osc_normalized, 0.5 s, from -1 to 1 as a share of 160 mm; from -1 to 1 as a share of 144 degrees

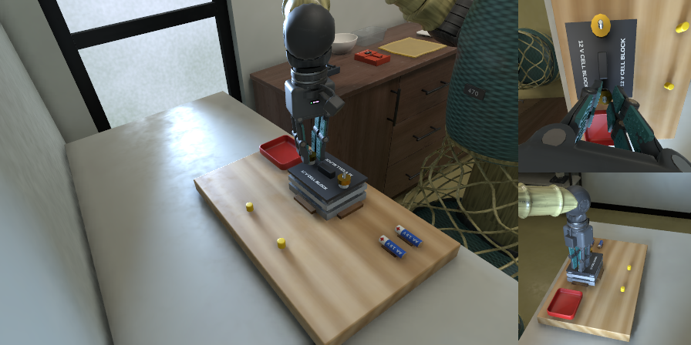R 719 71 123, 1 0 -100, 99 -15 1, 20. Camera 982 591 504, -22 -77 -60, -93 35 -11

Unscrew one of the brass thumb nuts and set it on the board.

[0.001, 0.000, 0.002, -0.001, 0.000, 0.399, 1.00]
